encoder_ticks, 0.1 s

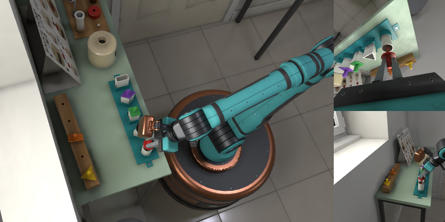R joints 16 -29 127 -17 55 34, 438 -159 138, 38 -35 -86, 68 73 0, 14. Camera 823 25 1401, -37 -17 -91, -70 69 16
2225,1722,3492,1857,2673,2431,14

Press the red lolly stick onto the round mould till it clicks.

2223,1724,3518,1851,2646,2443,7
